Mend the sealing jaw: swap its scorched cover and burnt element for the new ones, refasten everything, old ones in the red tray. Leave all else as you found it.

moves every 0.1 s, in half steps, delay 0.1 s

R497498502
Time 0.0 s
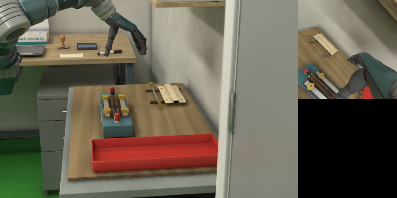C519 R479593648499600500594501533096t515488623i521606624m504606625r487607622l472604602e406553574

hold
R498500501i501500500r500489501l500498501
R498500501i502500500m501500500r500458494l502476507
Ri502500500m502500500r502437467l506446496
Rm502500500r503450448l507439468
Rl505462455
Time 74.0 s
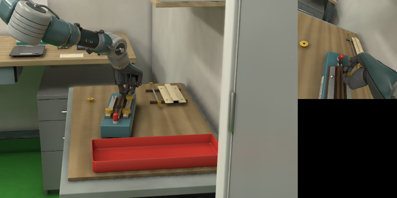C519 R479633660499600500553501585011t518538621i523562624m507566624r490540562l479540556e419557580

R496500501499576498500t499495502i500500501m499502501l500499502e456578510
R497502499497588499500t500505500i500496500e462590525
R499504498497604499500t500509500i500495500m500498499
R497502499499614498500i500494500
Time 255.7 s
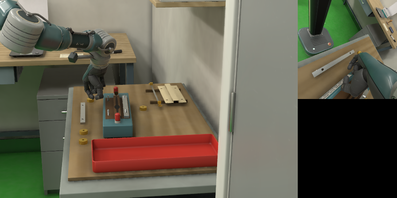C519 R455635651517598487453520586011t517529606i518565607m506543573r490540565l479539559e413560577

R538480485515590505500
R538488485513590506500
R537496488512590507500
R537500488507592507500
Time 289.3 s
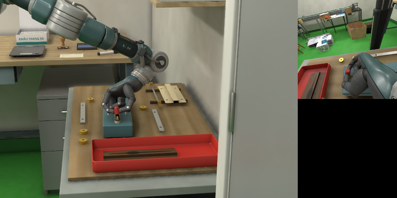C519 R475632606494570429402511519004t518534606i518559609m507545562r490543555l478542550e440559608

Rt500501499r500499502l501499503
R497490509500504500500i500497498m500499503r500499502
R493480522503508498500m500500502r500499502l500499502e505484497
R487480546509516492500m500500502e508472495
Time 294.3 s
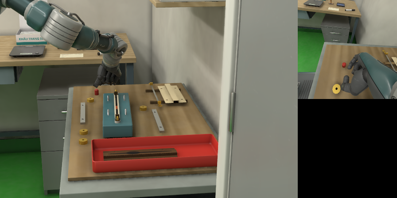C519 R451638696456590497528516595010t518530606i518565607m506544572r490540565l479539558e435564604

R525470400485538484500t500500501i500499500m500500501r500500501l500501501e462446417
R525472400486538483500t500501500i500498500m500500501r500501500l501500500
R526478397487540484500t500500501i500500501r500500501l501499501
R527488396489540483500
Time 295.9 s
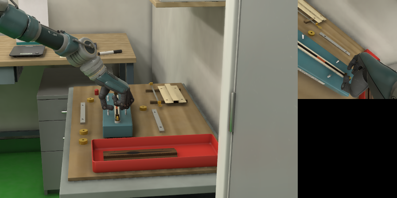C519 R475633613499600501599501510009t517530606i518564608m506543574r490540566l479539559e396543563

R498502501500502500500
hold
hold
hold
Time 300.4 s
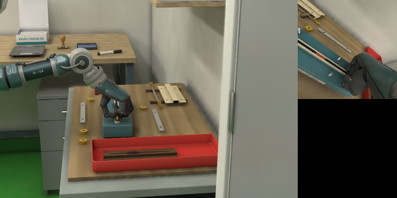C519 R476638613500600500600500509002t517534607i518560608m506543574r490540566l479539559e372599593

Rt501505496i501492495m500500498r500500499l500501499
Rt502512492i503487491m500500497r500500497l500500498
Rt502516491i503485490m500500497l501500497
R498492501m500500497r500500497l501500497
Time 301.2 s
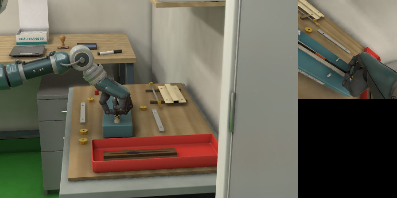C519 R475635612500600500600500509000t518537604i520557608m506544568r490540561l479539555e372599592

R498472501i503483489m500500497r500501497l500501498
R498468501
R498468501t502515492m500501498l500501498
R499474498
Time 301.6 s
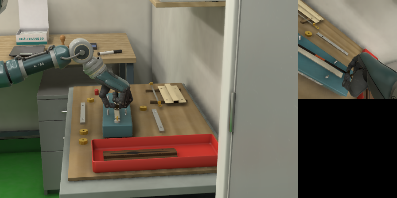C519 R475629613500600500600500509000t518536605i519557608m506544565r490541558l479540552e373598591

Rm500501498r499501499l500501499
hold
hold
R498498501t501517491i504482487r500502499l500501500
Rt501518490i504481486
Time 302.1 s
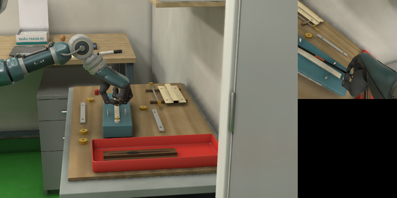C519 R475627613500600500600500509000t519536605i519557608m506545562r490541557l478541551e374597590

R498498501507500500500t502519489i505480485
R498498501513500501500
R498498501516500502500
R499498498516500502500
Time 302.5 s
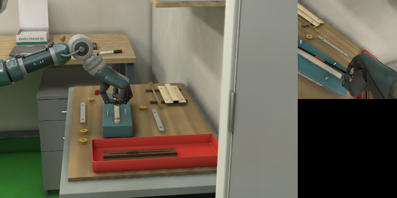C519 R475627613499600504600500509000t519537605i519556608m506545562r490543556l478542551e373597590

R499500498514500500500
R499500498514500500500
hold
R498498501
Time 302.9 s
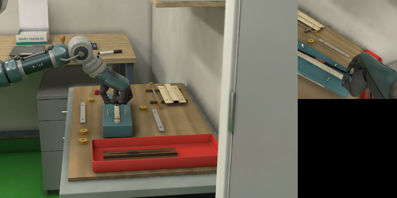C519 R475627614498599515600500509000t519537605i519556608m506545562r490543556l478542551e373597590

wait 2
Rt502521487i506478482
R498498504t502522486i506477481
R498500504504500499500
R497500502508500502500
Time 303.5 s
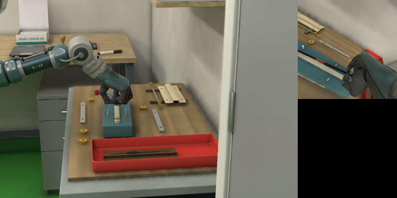C519 R475627614498599516600500509000t519537605i519556607m506545562r490543556l478542551e373597590

R498500501510500501500
R498498501510500501500
R497498502510500501500
R497498502508500502500
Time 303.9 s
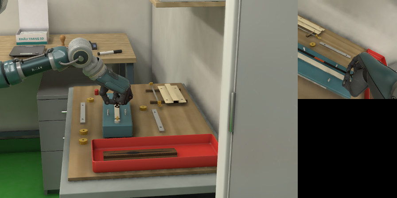C519 R475627614498597523600500509000t518537605i519556607m506545562r490543556l478542551e373597590

R498498501506500501500
R498498501
hold
hold
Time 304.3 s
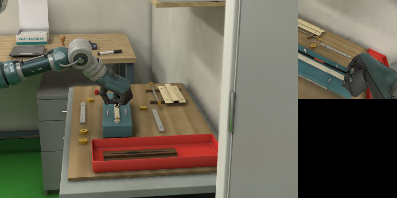C519 R475627614497596527600501509000t518537605i519556607m506545562r490543556l478542551e373597590

hold
R500502488498512501500
R502506470494526502500
R502508448492544503500
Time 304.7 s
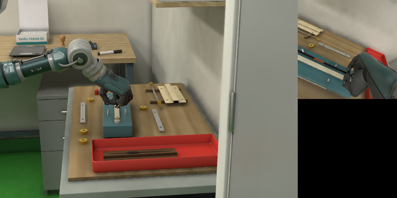C519 R476628612498597526600501503000t518537605i519556607m506545562r490543556l478542551e372598591

R503510431492558505500
R506512417492570505500e502524537
R508514411491580504500
R508516406491584501500
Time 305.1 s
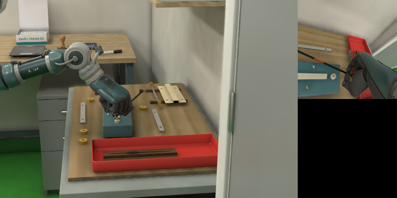C519 R477630596505598520592504460000t518537605i519556607m506545562r490543556l478542551e371601595

R507516405493584500500
R507516405494582499500t503521488
R508514406496582498500
R508514414497576495500
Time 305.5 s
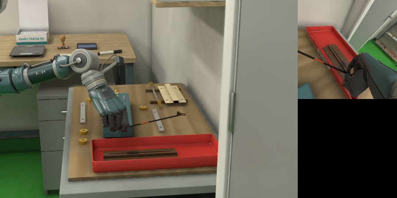C519 R479634576514598510553501415000t518537605i519556607m506545562r490543556l478542551e378606605

R506512425498566494500
R503512446499548496500
R501510466501532497500
R499506484499516498500
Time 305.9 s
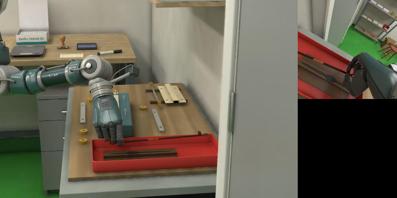C519 R481637561520598503513501401000t517537605i519556607m506545562r490543556l478542551e389606610

hold
hold
hold
R499512503
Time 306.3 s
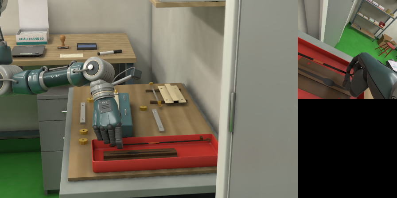C519 R481638559521598502508500400000t517537605i519556607m506545562r490543556l478542551e391606611

R499526503
R498534501e496500498
R498536501
R497534502
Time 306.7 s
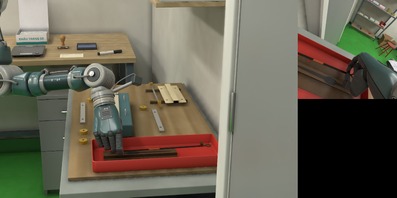C519 R481643559521598502509500400000t517537605i519556607m506545562r490543556l478542551e390606611

R498530504
R498516501
Rt503517491i504482486
Rt501506498i501493496
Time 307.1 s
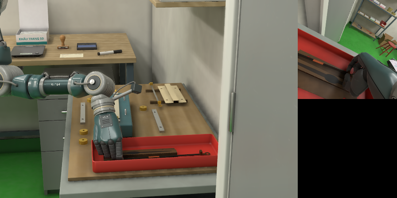C519 R481648559521598502509500400000t517537605i519556607m506545562r490543556l478542551e390606612

Rt500499500i500500501
Rt500499500i500501500
Rt500498500i500501499
Rt500497501i500501499
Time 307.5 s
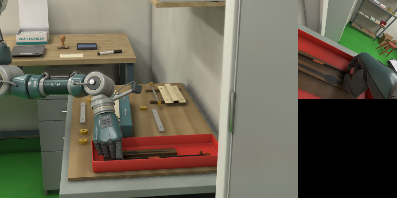C519 R481648559521598502509500400002t517535605i518559609m506545562r490543556l478542551e390606612

Rt500496502i500502499
Rt500496501
Rt500496501
Rt500496501
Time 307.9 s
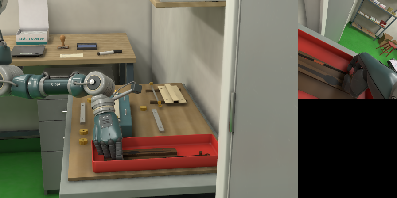C519 R481648559521598502509500400005t517533605i518560607m506545562r490543556l478542551e390606612

hold
hold
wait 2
R497482502
R497462507t500500502m500499512r500497510l501497509
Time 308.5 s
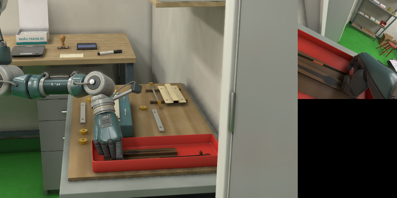C519 R481648559521598502509500400007t517531605i518561607m506545562r490543556l478542551e390606612

R502452525497494499500t500501501i500499500
R506460549497486502500t501508497i501492496m500500507r500499506l501498505
R511472579495476503500t501503500i499500500m500500503r500500503l500500502
R516480597494468502500t501507498i501495498m500500499r500500499l500500499e485508514
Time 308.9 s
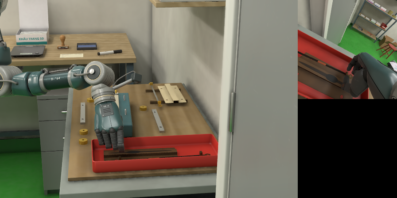C519 R482641564520598502513499401004t517532606i518559607m506544573r490540565l479539559e389607613

R518484608493466504500t500499502i499504503m500500501r500500501l500500501e485508514
R518484608493466504500i499503502m500500501
R518484608495466503500
R516486609495464503500
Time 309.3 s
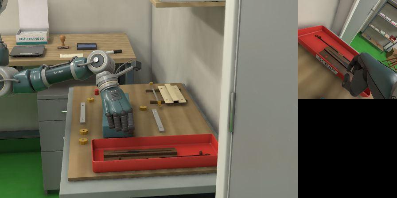C519 R486637586517599501536495407002t518535606i518559608m506543574r490540565l479539559e387609617

R516484609495464503500t500499500
R518484608495466503500e512502514
R519490609495466503500
R518494608496464505500
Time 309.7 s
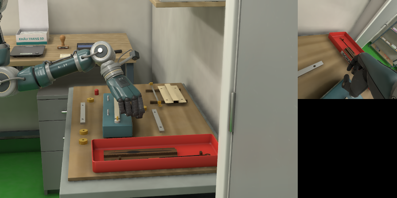C519 R490634609514599501559493419004t518533606i518561608m506543574r490540566l479539560e388610621

R516500609496464505500
R516506609498466504500
R516510609498466504500
R519508609497464502500e530492506
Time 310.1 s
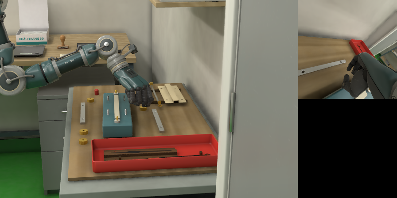C519 R494634631510599501578493437004t518533606i518561608m506543574r490540566l479539560e391610626

R519506609497464502500e537486495
R517508606498466504500e539486508
R518508608499466506500e544484512
R516508609498464504500e548482511
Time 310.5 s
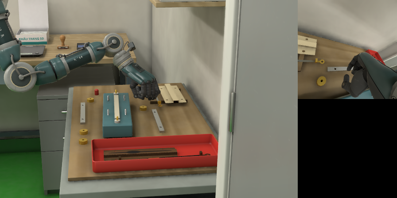C519 R498636654507600500591494459004t518533606i518561608m506543574r490540566l479539560e398608629

R517508606498464504500e553476508
R516508609501466504500e556472513
R518506608501466504500e563464516
R517508606499466503500e557468529
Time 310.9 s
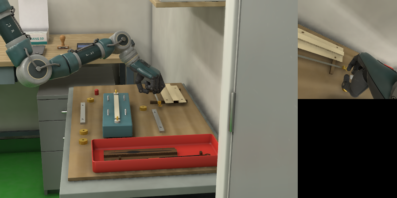C519 R502638677503600500599497484004t518533606i518561608m506543574r490540566l479539560e409603631

R517508599499468503500
R513508589501470504500
R510514563501480502500
R505520533500490500500
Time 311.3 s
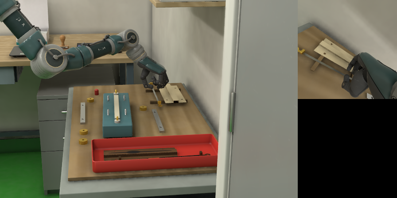C519 R506640698500600500600500508004t518533606i518561608m506543574r490540566l479539560e419597640

R499516513500496500500
hold
R498500501502500499500
hold
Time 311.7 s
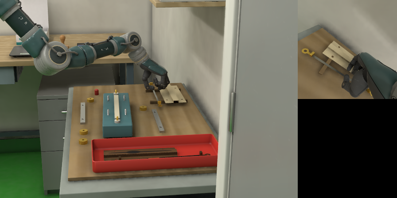C519 R506644702500600500599500513004t518533606i518561608m506543574r490540566l479539560e420597643

hold
R497508502
R494518502500498500500
R494524502
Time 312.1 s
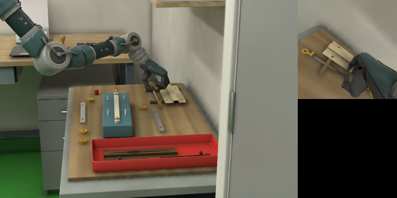C519 R507644702500600500599500513004t518533606i518561608m506543574r490540566l479539560e420597643

R497522502
hold
R497504502
Rt500503500i500498500
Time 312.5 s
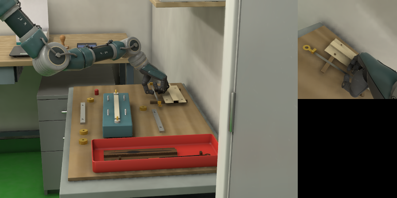C519 R506648702500600501599500513004t518533606i518560608m506543574r490540566l479539560e419597643

Rt500505500i501495500
hold
Ri501496501
Ri500496501
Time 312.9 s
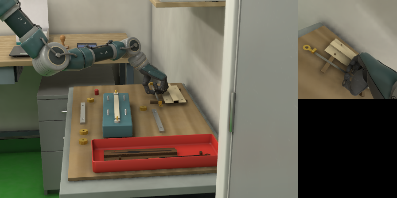C519 R506648702500600501599500513000t518538606i519556608m506543574r490540566l479539560e419597643

Rt500501500i500495500
Rt500499500i500499500
R497504499t500501498i500498498m500500499l500500499
Rt501503497i501497497m500500497r500500497l501500497
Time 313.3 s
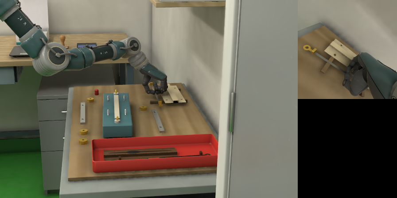C519 R506648703500600501599500513000t518538607i519553608m506543574r490540566l479539560e419597643

R497498499
R496490501t500504499i500497499m500500497r500500497l501501497
R497484502i500497499m500500497r500500497l501500497
R498478501m500500497l500500498
